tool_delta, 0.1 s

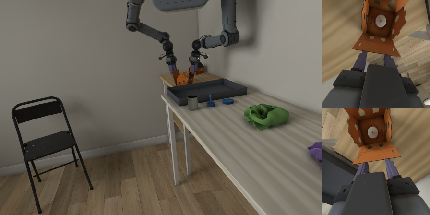R 227 332 1682, -14 99 8, 49 0 87, 50. L 70 332 1772, 14 99 -8, -49 0 -87, 50. Base. Camera 442, -4 34 94, 99 10 0

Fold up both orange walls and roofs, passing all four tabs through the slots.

R521500501500507500501 L523500501500506500500
